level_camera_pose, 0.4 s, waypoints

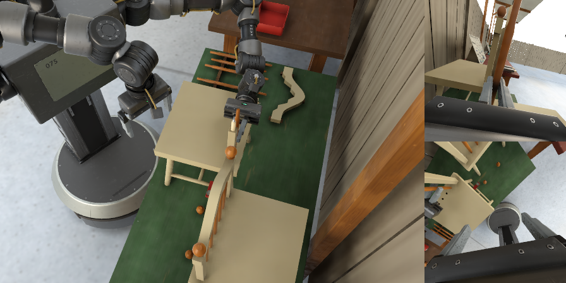R -155 842 565, 0 100 0, -75 0 -66, 110. L 75 1010 616, -28 0 -96, -96 0 28, 13. Base. Camera 1375, 1 86 51, 100 -1 0
R461710391500600500425500434110 L519752404472500404404500528013 B500500500

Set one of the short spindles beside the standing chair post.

L519753404472500404404500528034
